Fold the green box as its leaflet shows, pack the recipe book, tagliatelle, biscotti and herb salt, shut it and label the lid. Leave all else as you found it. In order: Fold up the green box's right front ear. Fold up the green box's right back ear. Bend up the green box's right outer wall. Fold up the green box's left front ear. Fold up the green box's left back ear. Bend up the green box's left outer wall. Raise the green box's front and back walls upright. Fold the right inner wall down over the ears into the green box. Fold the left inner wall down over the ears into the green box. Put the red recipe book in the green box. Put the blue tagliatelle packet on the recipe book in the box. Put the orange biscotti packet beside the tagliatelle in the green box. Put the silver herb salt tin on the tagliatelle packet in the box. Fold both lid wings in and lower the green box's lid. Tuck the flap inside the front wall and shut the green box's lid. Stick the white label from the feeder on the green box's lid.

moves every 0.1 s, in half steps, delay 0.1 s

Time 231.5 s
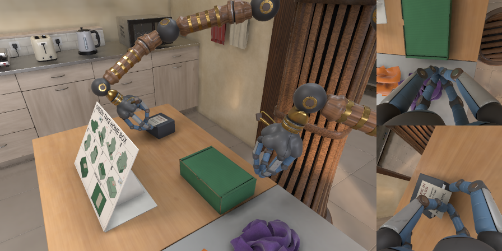C529 R448645522568572515430569485004t500514657i547500678m500538679r368500666e475542563 L558630411470595507519499598000t500509680i511499681m499490681r487500680e676584373

Rt500499502
Li491500495
Rt500499502
Rt500500501m500493501 Lt500495497i491499495
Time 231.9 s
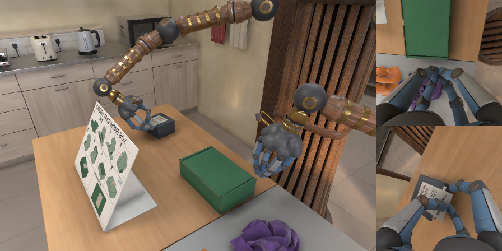C529 R448645523568572515430569485005t500513659i547500678m500538679r368500666e475542565 L558630411470595507519499598000t500509680i511499681m499490681r487500680e676584373

Rt500500498 Lm499508495
Rt500496501m500493501
Rt500496501m500493501 Li492499496r507501496
Rt500501497m500493501 Lt500495497
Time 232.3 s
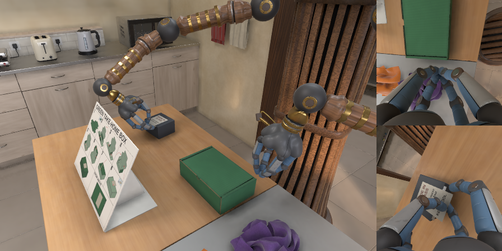C529 R448645523568572515430569485000t500510659i547500678m500530680r368500666e475542565 L558630411470595507519499598000t500509680i511499681m499490680r487500680e676584373

Rt500504496m500493500 Lm499508496
Rt500504497m500493500 Li492499495
Rm500493500
Rm500493500 Lt500496497i493498496
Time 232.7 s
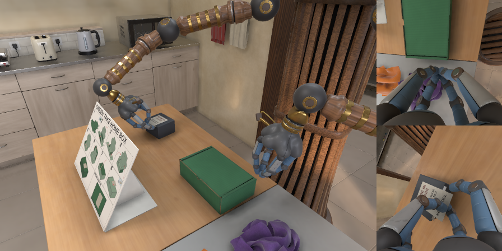C529 R448645523568572515430569485000t500514656i547500678m500523681r368500666e475542565 L558630411470595507519499598000t500510680i511499681m499490680r487500680e676584373

Rt500500501m500491498 Lm499507496
Rm500489496
Rm499488495
Rt500500499m499488495 Li493499496m498507496
Rt500500498 Lr506501496
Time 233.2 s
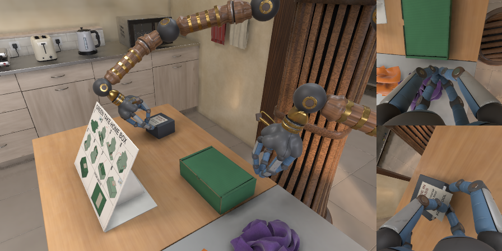C529 R448645523568572515430569485000t500514656i547500678m500518681r368500666e475542565 L558630411470595507519499598000t500510679i512499681m499490680r487501680e676584373

hold
R506492500t500502497
R507482502t500502496 Lm499506496
R509464504t500502496
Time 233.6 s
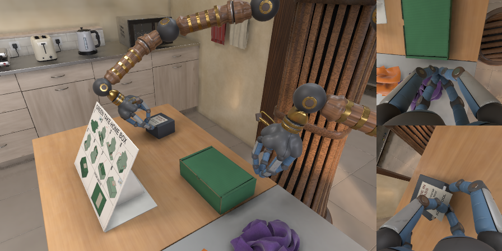C529 R448645522568572514429569485000t500514654i547500678m500518682r368500666e475542565 L558630411470595507519499598000t500510679i512499680m498490680r486501679e676584373

R510446506t500500499
R510438506t500500502 Li494499496r506501497
R503432503t500499503e494462508 Lt500496497
R500444500t500499503e496466501
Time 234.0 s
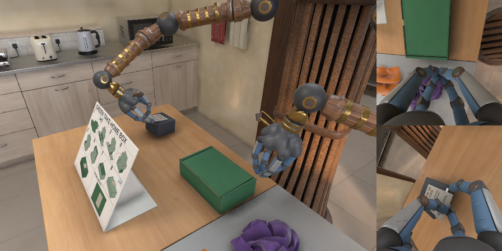C529 R450634524568572514429569485000t500515653i547500678m500517681r368500666e474536571 L558630411470595507519499598000t500510679i512499680m498490679r487501679e676584373

hold
R502496499t500499501 Li494499497m500505497
Rt500499500 Lt500496498r506501497
hold
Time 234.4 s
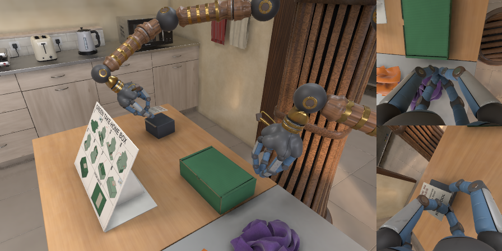C529 R449630523568572515430569485000t500515653i547500678m500515680r368500666e474531572 L558630410470595507519499598000t500510679i512499680m498490679r487501679e676584373

R518490481
R537476453500502500500t500500501 Lr505501497
R554476424500504500500e498486484
R567486403500504500500e497494472 Lm499505497
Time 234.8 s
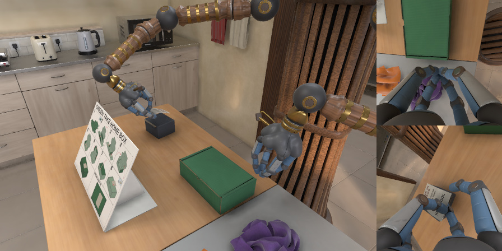C529 R454627516568572514429569486000t500514652i547500678m500514680r368500666e474529572 L558630411470595507519499598001t500510679i512499680m498490679r487501679e676584373

R576496391500506500500e493506458 Li494500497
R578500388498506501500e494510454
R576498391498506501500e495510450 Lt500497498
R579496392498506499500e498510447
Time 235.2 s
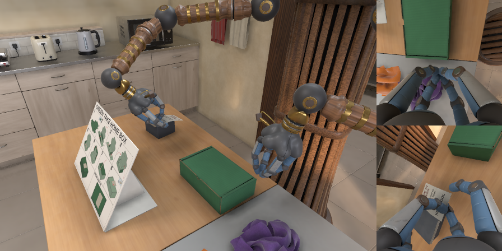C529 R471626493568572512429569489000t500514653i547500678m500515680r368500666e473528566 L558630410470595507519499598000t500510679i512499680m498490679r486501679e676584373

R579498392498508499500e499514442
R576498391498508501500e499514434
R576500391500506500500e502516429
R576498391500506500500e505518426 Lt500500499i499499500m499500500r502501500
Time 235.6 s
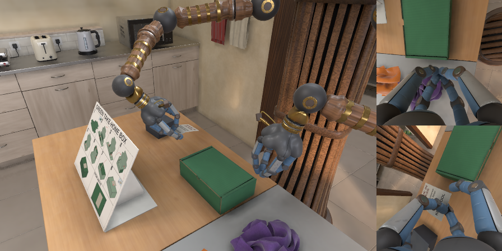C529 R488626469569572509428569492000t500514653i547500678m500515680r368500666e472530553 L558630411470595507519499598001t500510679i512499680m498490679r487501679e676583374

R576498391498506501500e508516421
R577498393498506499500e512516420
R577500393498508499500e515518417 Lt500500499r504501499
R576500391498508501500e521520414
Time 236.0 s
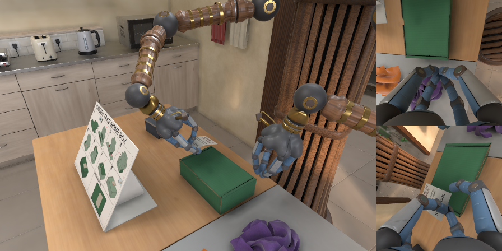C529 R505626444569572506429570495000t500515652i547500678m500514680r368500666e474532536 L558630410470595507519499598004t500512679i513499680m498489679r486502680e676584373

R569498403498506501500e522516420 Lt500501500m500499500r504501499
R556500421498504501500e522512434 Lt500503499i499499497m500500498r502500497
R535500451498504501500 Lt500501498i497499496m500503497r504500496
R516498481 Li497499497
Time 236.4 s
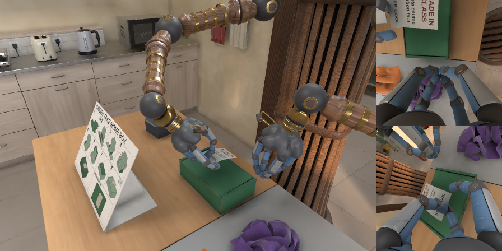C529 R520626424569572504428570497000t500514653i547500678m500515680r368500666e479535519 L558630410470595507519499598007t500515678i512499679m498488679r487503679e676584373

Lt500494496i489499493m500511493r512500493
Lt500499499i498499499m500503498r503500498
Lm500502499
hold
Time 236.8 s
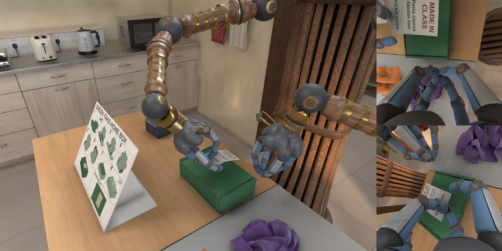C529 R520626423569572503428569498000t500514653i547500678m500515680r368500666e480535518 L558630410470595507519499598006t500514677i511499677m497489677r488503678e676584373

hold
R499500504 Lt500499500i498499499
hold
R499498504
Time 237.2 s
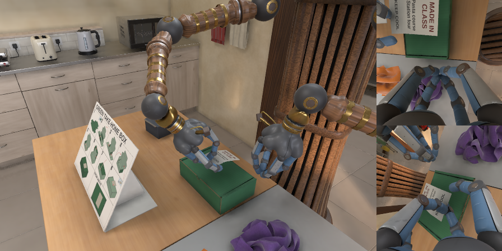C529 R520626423569572503428569498000t500515652i547500678m500515680r368500666e480535518 L558630410470595507519499598006t500515677i511499678m497489678r487503678e676584373

Lr504500498
hold
hold
hold
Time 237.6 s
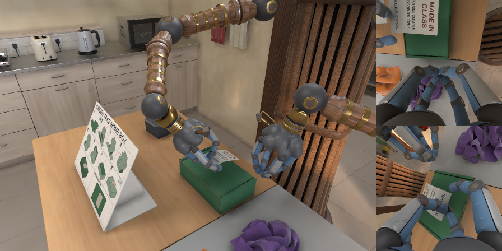C529 R520626423569572503428569498000t500514653i547500678m500515680r368500666e480535518 L558630410470595507519499598006t500515677i511499678m497489678r487503678e676584373

Lm501503498
hold
hold
Li497498499m501503499
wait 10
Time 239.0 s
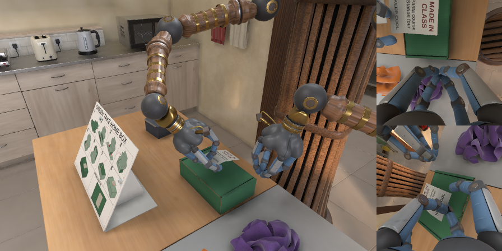C529 R520626423569572503428569498000t500514653i547500678m500514680r368500666e480535518 L558630410470595507519499598006t500515677i511498678m497489678r487503678e676584373

hold
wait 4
R501518502494498508500 L482502532499500502500
R501538502488496518500 L460506560495500505500
R501546504487496520500e497498505 L450508575491498506500e426526516
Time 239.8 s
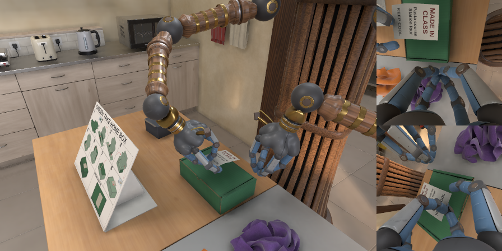C529 R520629423566575501425566495000t500514653i547500678m500515680r368500666e479535519 L555631414469595506519500598006t500514677i511498678m497489678r487503678e674585374

R499542504487498520500 L447506580492498508500e420526519
R501536504488500518500 L447506582492498508500e419528524
R501528504491500515500 L450510577492498508500e424526526
R501514502 L456518553494498510500
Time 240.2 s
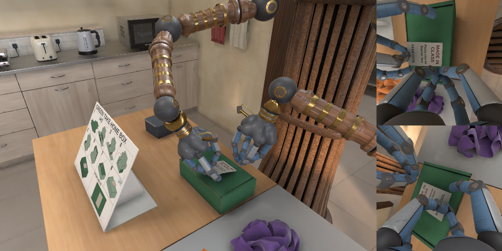C529 R520639423556583495417555488000t500515652i547500678m500514680r368500666e478534521 L543632431464593500517507598006t500514677i511498678m497489678r487503678e657591378

L464530528496500509500
L475534507498500509500
L484534494500500506500
L492530494499500504500
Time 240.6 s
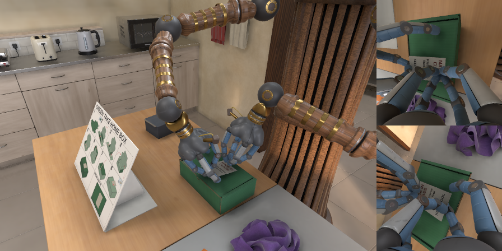C529 R519640423554584494416553487000t500514653i547500678m500515680r368500666e478534521 L535640436459591497516511598006t500514677i511498678m497489678r487503678e650596383

L499524496e508502500
L502514499
Lt500490494i483500489m501518489r515500491
Lt500480488i469500477m502532477r529499480
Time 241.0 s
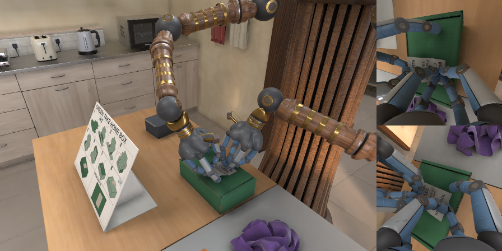C529 R519640423554584494416553487000t500514653i547500678m500515680r368500666e478534521 L534642435457590497516511598005t500513676i511498678m497489678r490503676e651596384

Lt500475483i462500469m502539468r536499471
Rt500491511m500503500 Lt500476484m502538469r536499472
Rt500488507m500506501 Lt500476484i464500471m502538470
Rt500489505m500507501 Lr536499472
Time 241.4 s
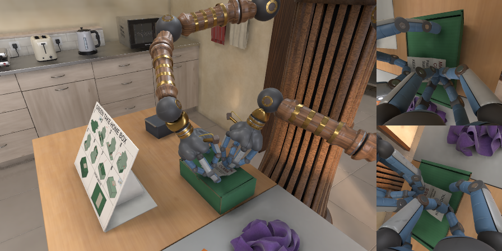C529 R519640423554584494416553487000t500511657i547500678m500516680r368500666e478534521 L534642435457590497516511598001t500511675i507499676m497491677r491502676e651596383

Rt500489504m500507500 Lt500476484
Rt500489504m500507500 Lr536499472
R498498501499500502500t500489504 Li464501470
Rt500489503m501502499 Lt500476484i463501470m503539469r537498471
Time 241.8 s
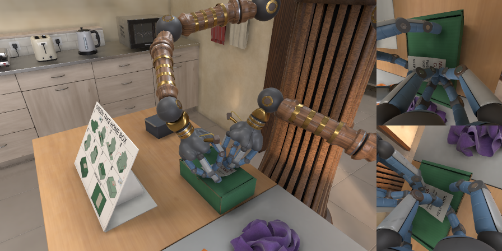C529 R520640423554584494416553487007t500496663i547500678m499522680r368500666e478534521 L534642435457590496516511598000t500510676i507499677m497490678r491501676e651596383

Rt500489503m502497499
Rt500489503m502492499
Rt500488503
Rt500478509m501493499 Lt500476483
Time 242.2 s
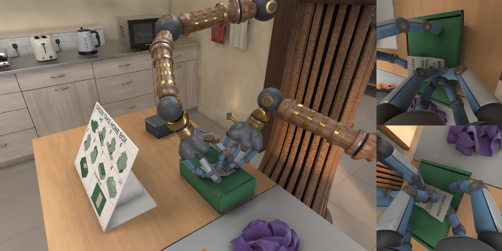C529 R519640423553584494416552487017t500483667i547500678m500519680r368500666e478534521 L534642435457590496516511598001t500510676i507498677m497490678r491501677e651596383

Rt500480510m500497500
Rt500484508m499502500
R498498501t500492504m499504500
R488498495t500496502
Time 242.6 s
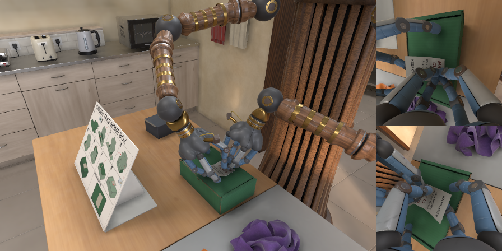C529 R519640423553584494416552487037t500460677i547500678m500517679r368500666e478534521 L534642435457590496516511598001t500510676i507498677m497490678r491501677e651596383

R480498487
R475498484t500498501
R473496482m500501500
R472490481
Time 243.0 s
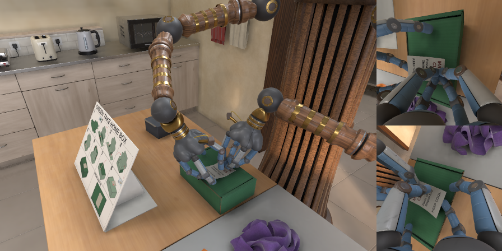C529 R514640420553584494416552487041t500458679i547500678m500519679r368500666e479535519 L534642435457590496516511598001t500510676i507498677m497490678r491501677e651596383

R468484482e507496473
R459466492501500504500
R451450509500500508500 L502510499501500496500
R455452547502500514500 L495506497502500483500r537499471
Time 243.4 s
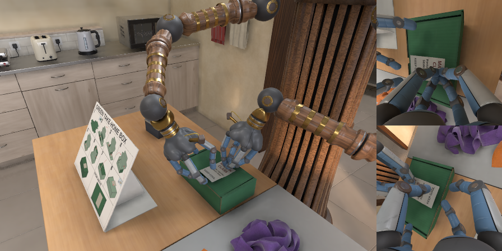C529 R506634417552585494415551487042t500458679i547500678m500520679r368500666e480533516 L534642435457590497516511598001t500510676i507498677m497490678r491501677e651596383

R459462581503500518500e475434562 L488502495501500467500
R461468595503500520500e477432570 L484498494502500460500
R464470597503500520500 L481494493501500458500
R467472596503500520500e488436573 L483492492502500460500
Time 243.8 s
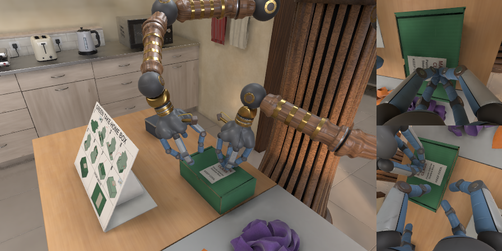C529 R496626434539592495409538488042t500458679i547500678m500520679r368500666e475519530 L532642434480598499518505598001t500510677i507499677m497490678r491501677e637592383

R466470596503500520500e495426568 L486490495502500468500r537499470
R467468596503500520500e500430564 L485496491501500481500
R469470595505500519500e505436565 L482506488
R467470594505500519500e509438558 L489512489
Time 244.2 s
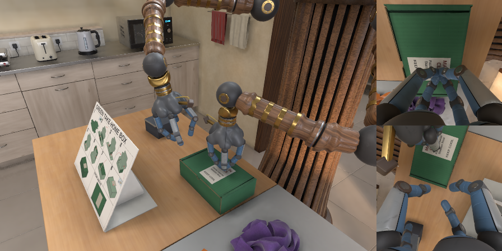C529 R487620455524597496404524489042t500458679i547500678m500520679r368500666e473502547 L529641432501600500518500598001t500510677i507498677m497490678r491501677e620586384

R465472594505500519500e513438558 L496512493i464502469r537498470
R467472594503500520500e513460573 L492498492t500481487i470502477m504532476r530497477
R468472591503500520500e514478575 L479486485t500486491i478502484m505523484r522497485
R470476580505500517500e514484567 L473492482t500493495i487503491m505515490r514497491
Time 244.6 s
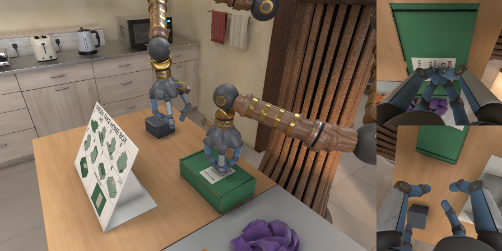C529 R477613479507600498401507489042t500458679i547500678m500520679r368500666e477487569 L525641429500600500518500598001t500511677i507499677m497490678r491502677e617584384

R478480564504500514500e510504560 L477504483t500499499i496503497m505506496r505496497
R490488534502500508500e503514536 L489514490t500501500i499503499m505502498r500496500
Re498512509 L499512496i499503498r500496499
R503498497 L494496493t500500499m504503498
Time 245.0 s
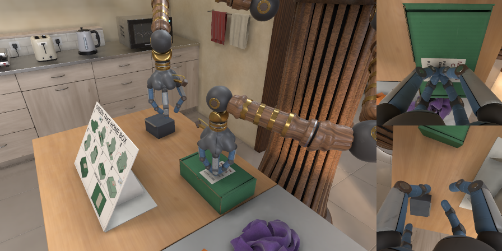C529 R473611488500600499401500489042t500458679i547500678m500520679r368500666e478487578 L521642427501600500518500598006t500513678i509500678m499488678r489501678e616583384

L481486484t500489494i483502489m504518489r516497490
L475490482t500479486i469501477m502531477r530498478
L477504485t500475483i463500471m501537471r535499472
L490512492t500475483i463500470m500538470r535499472
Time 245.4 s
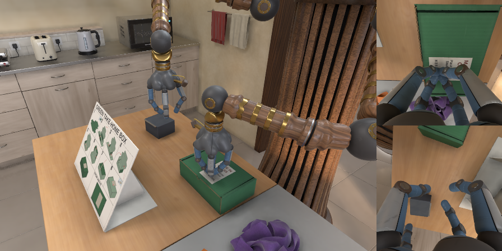C529 R473611487501600500401501489042t500458679i547500678m500520679r368500666e478487578 L517641424501600500518500598002t500512676i509501677m501490677r492500676e613581384

L499512496i463500470m500538470e498498499
L504500499r535500472
L504488499t500475483
L504488499m499538470
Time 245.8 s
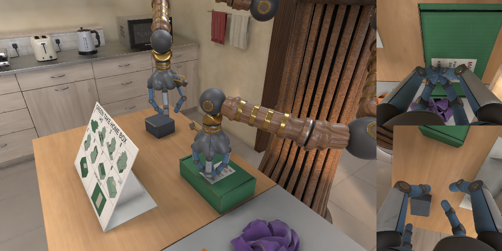C529 R473611488500600500401500489042t500458679i547500678m500520679r368500666e478487578 L516642423500600500518500598001t500511677i508501677m501490677r492500676e612581384

L502494499i462499470m499539470
Lm499539469r535500471
hold
Li462499469r536500471
hold
R504498499 Lt500477484i465500472m499536472r533500474
R506498498 Lt500483489i473500480m498528480r525501482
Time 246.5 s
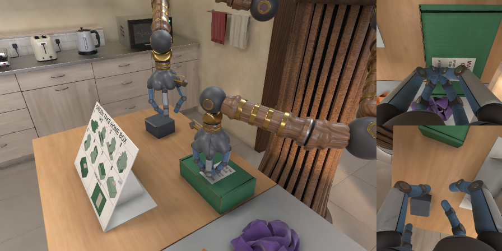C529 R473611488501600500401501489042t500458679i547500678m500520679r368500666e478487578 L516641423500600500518500598001t500511677i508501678m501490678r492500677e612580384

Lt500489493i481501487m498520487r517501488
Lt500495496i490500493m497511493r508502494
Lt500501499i498500498m497502498r500502499
Lt500500499i498499499
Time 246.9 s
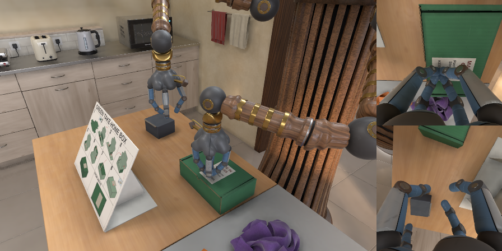C529 R473611487501600500401501489042t500458679i547500678m500520679r368500666e478487578 L516641423500600500518500598004t500513678i509502678m500490678r491501677e612580384

Rt500493500i504500501m500507501r516500508 Li498499499r501501499
Rt500485500i510500501m500535500r571500515 L505476497t500504500i504499500m498497499r495501500
Rt500481500i515500500m500535500r563500513 L510446489t500520502i522499503m498479502r478501503
Rt500485500i513500500m500536499r549500503 L526444464t500534502i532499502m499463502r463501502e519478472
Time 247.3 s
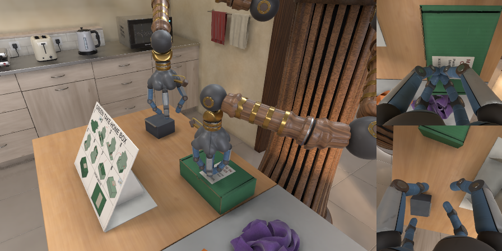C529 R473611487501600500401501489069t500448679i553500679m500536680r405500680e478487578 L516638423500600500518500598010t500517678i511501678m498487678r487502677e612580383

L547462436t500525500i538500501m500463501r464500501e547482460
L559474418t500519499i526500499m501476499r476499499e562468444
L562480413t500508499i514500499r489499500e565458441
L561480411t500505500m501497500r497499500e569470455
